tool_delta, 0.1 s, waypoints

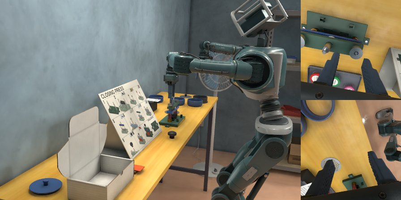R 342 326 2109, -6 99 -13, 88 -1 -48, 60. L 127 377 1773, 0 100 -1, -34 -1 -94, 40. Base. Camera 544, 1 22 97, 100 -3 0

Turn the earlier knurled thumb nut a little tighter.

R500500500500500499500 L500463494501500415500 B500499500
